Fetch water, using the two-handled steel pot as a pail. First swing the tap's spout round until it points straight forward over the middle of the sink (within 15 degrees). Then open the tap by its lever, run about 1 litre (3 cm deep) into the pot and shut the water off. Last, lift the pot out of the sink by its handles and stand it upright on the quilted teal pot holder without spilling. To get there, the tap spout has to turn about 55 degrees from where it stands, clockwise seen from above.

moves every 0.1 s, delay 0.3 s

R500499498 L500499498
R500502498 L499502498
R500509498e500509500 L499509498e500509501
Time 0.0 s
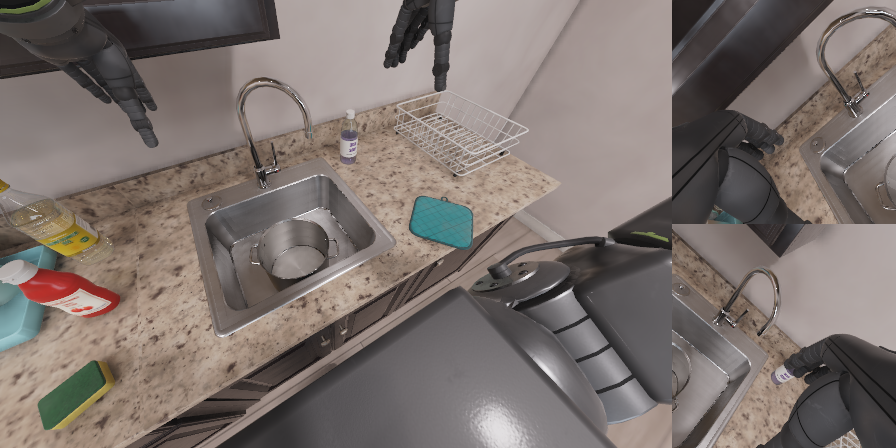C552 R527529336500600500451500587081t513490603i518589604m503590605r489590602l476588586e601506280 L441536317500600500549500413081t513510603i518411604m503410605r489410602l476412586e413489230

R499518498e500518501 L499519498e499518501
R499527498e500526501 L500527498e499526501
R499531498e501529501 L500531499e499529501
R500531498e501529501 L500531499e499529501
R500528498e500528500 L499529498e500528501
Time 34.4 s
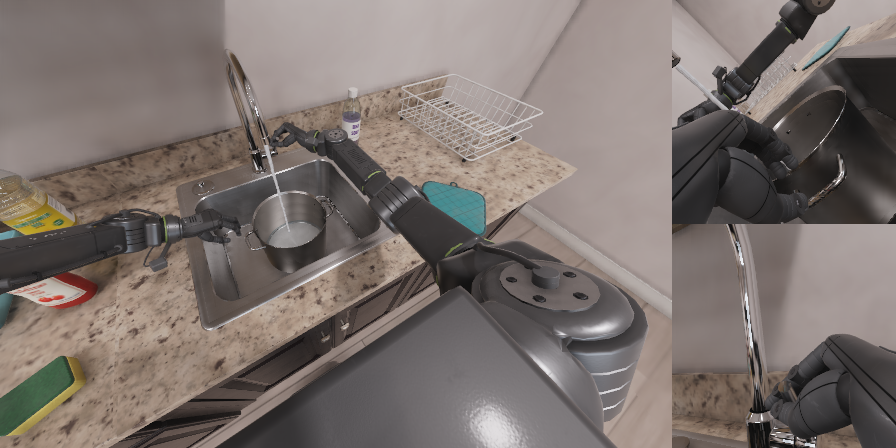C552 R452598402412544484460450577000t511539602i518540605m504541604r489554600l477540592e533586326 L432621332536591522423542452021t512477604i520444606m505444605r492467555l482467550e392549253

Ri497475484m501484488
hold
Ri497477485
Ri497478486m501483487
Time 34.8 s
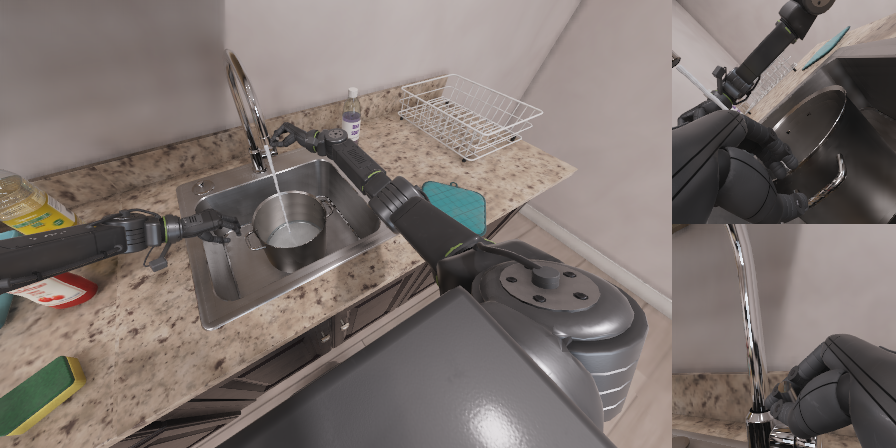C552 R452598402412544484460450577000t512538602i518540605m504541604r489553600l477540592e534586326 L432621332536591522423542452021t512477604i520444606m505444605r492467555l482467550e392549253

Rt511529481
hold
hold
hold
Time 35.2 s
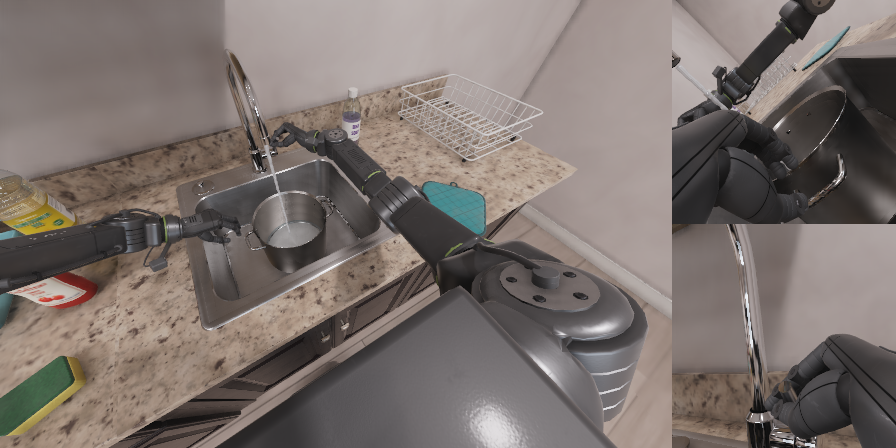C552 R452598402412544484460450577000t511539602i518538604m504541604r489554600l477540592e534586326 L432621333536591522423542452021t512477604i520444606m505444605r492467555l482467550e392549253

hold
hold
hold
hold
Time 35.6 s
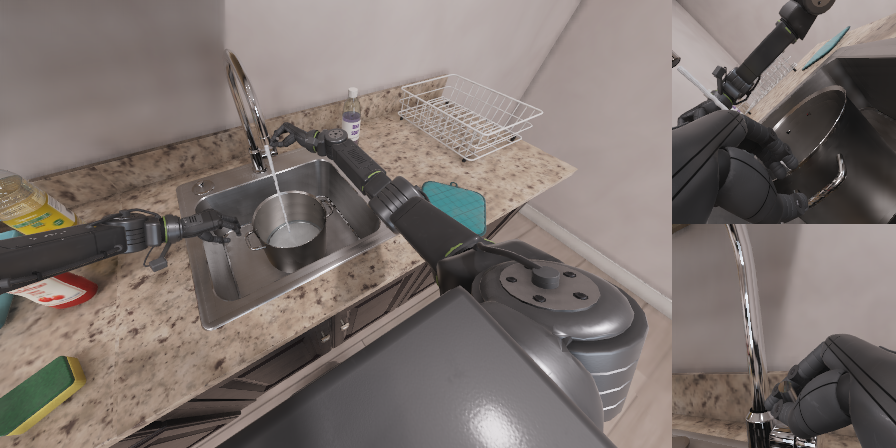C552 R452598402412544484460450577000t511539602i518538604m504541604r489554600l477540592e534586326 L432621333536591522423542452021t512477604i520444606m505444605r492467555l482467550e392549253

hold
hold
hold
Rm501482486
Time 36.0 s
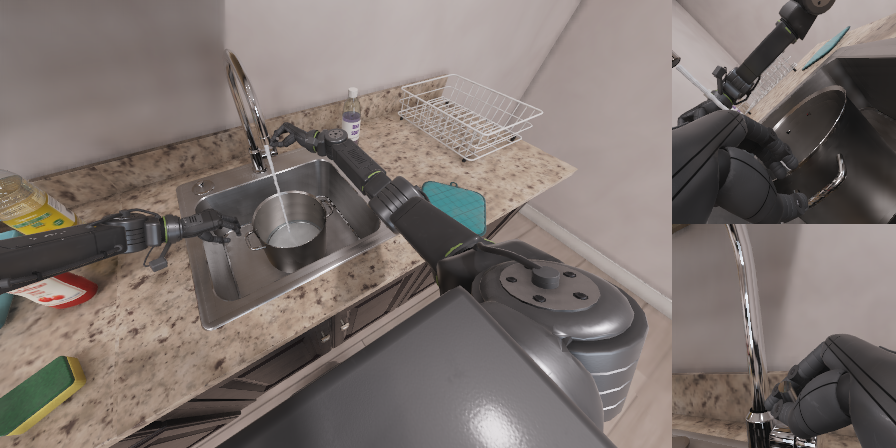C552 R452598402412544484460450577000t511539602i518538604m504541604r489554600l477540592e534586326 L432621333536591522423542452021t512477604i520444606m505444605r492467555l482467550e392549253

hold
Rt511530481
hold
hold
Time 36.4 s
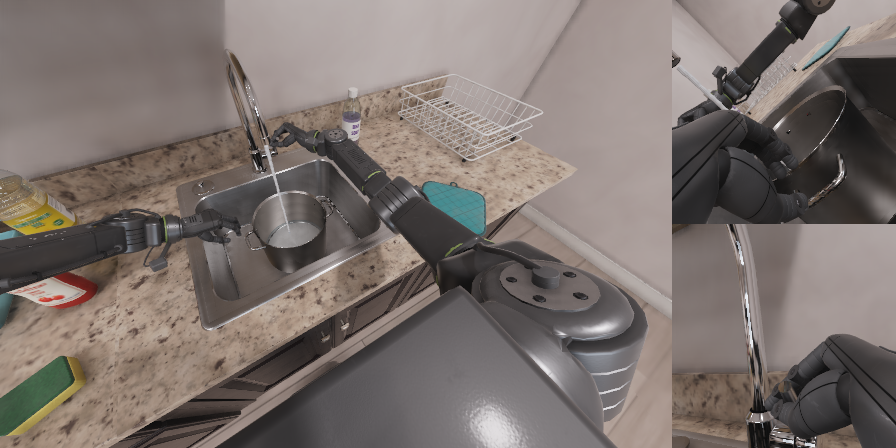C552 R452598402412544484460450577000t511539602i518538604m504541604r489554600l477540592e534586326 L432621333536591522423542452021t512477604i520444606m505444605r492467555l482467550e392549253

hold
hold
hold
hold
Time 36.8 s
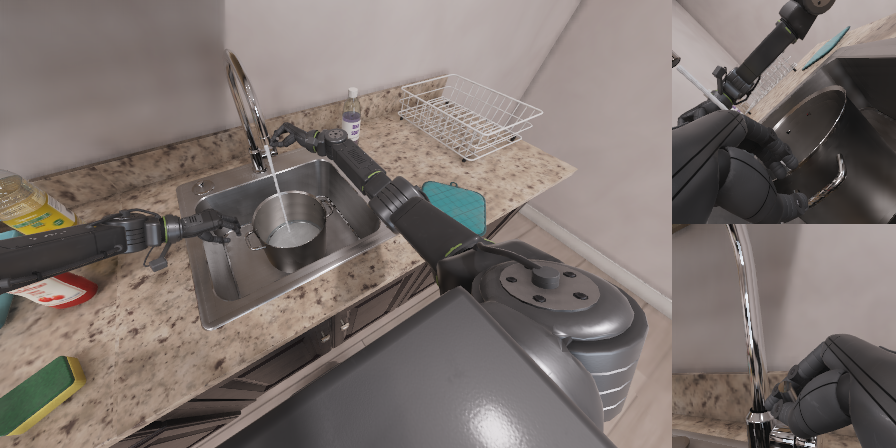C552 R452598402412544484460450577000t511539602i518538604m504541604r489554600l477540592e534586326 L432621333536591522423542452021t512477604i520444606m505444605r492467555l482467550e392549253

hold
hold
hold
hold
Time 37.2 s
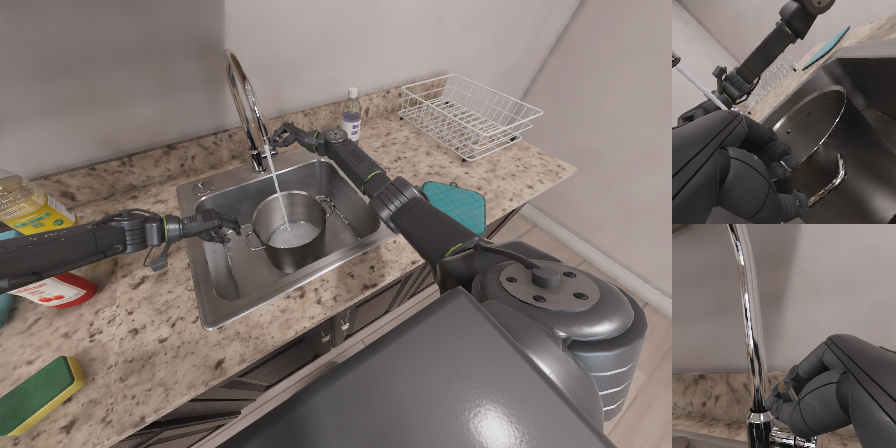C552 R452598402412544484460450577000t511539602i518538604m504541604r489554600l477540592e534586326 L432621333536591522423542452021t512477604i520444606m505444605r492467555l482467550e392549253

hold
hold
hold
hold
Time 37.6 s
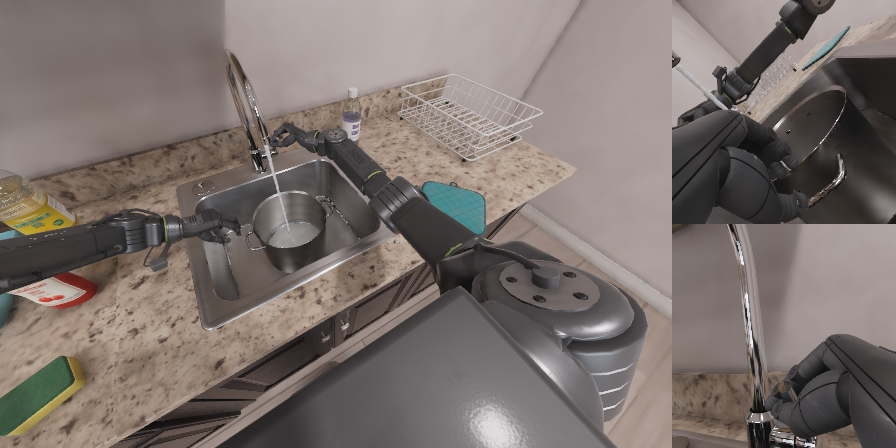C552 R452598402412544484460450577000t511539602i518538604m504541604r489554600l477540592e534586326 L432621333536591522423542452021t512477604i520444606m505444605r492467555l482467550e392549253

hold
hold
hold
hold
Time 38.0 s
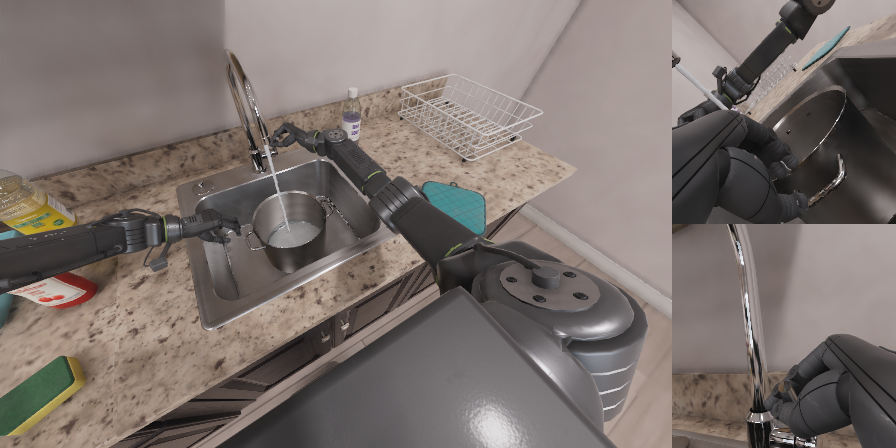C552 R452598402412544484460450577000t511539602i518538604m504541604r489554600l477540592e534586326 L432621333536591522423542452021t512477604i520444606m505444605r492467555l482467550e392549253

hold
hold
hold
hold
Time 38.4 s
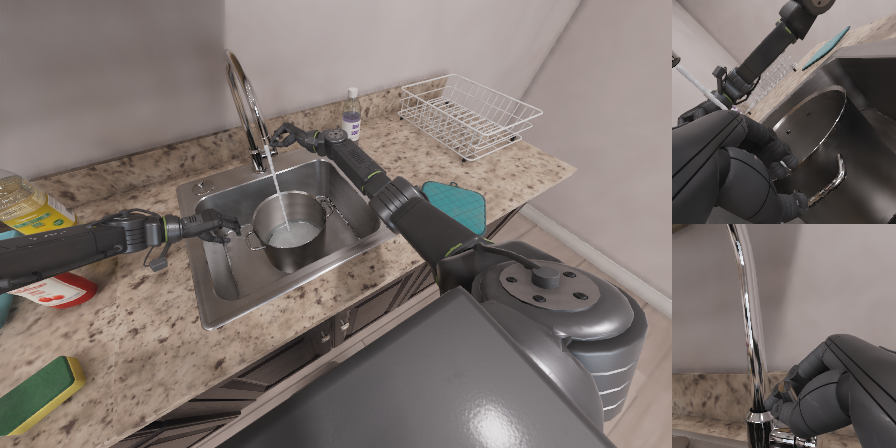C552 R452598402412544484460450577000t511539602i518538604m504541604r489554600l477540592e533586326 L432621333536591522423542452021t512477604i520444606m505444605r492467555l482467550e392549253

hold
hold
hold
hold
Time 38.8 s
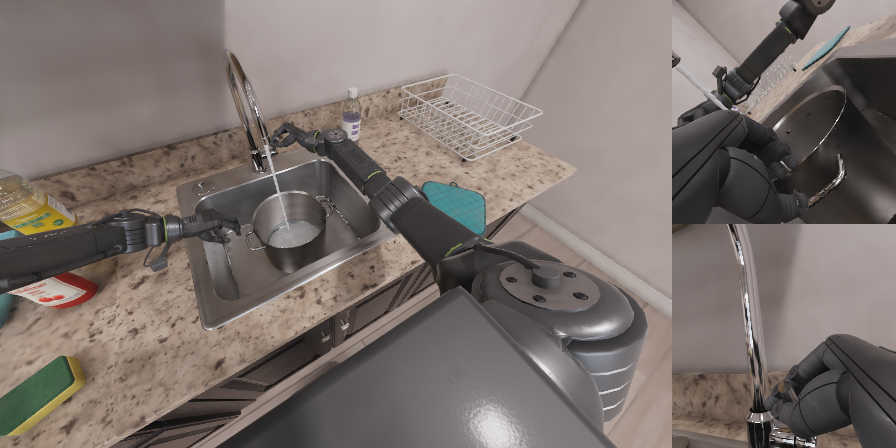C552 R452598402412544484460450577000t511539602i518538604m504541604r489554600l477540592e533586326 L432621333536591522423542452021t512477604i520444606m505444605r492467555l482467550e392549253

hold
hold
hold
hold
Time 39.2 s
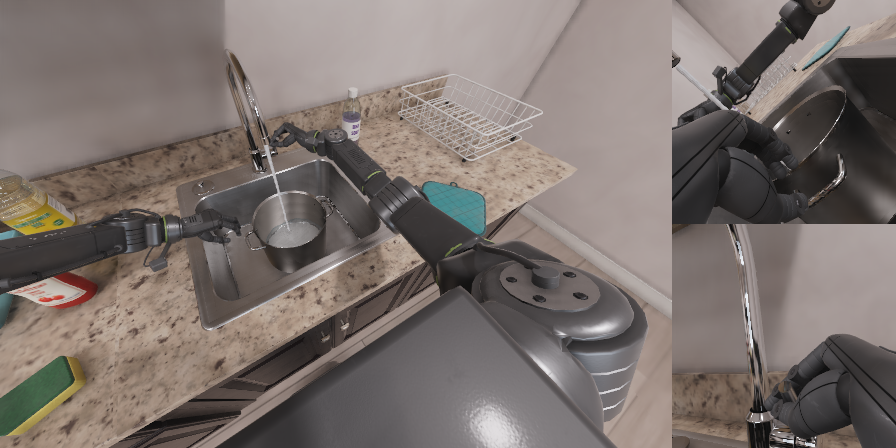C552 R452598402412544484460450577000t511539602i518538604m504541604r489554600l477540592e533586326 L432621333536591522423542452021t512477604i520444606m505444605r492467555l482467550e392549253

hold
hold
hold
hold
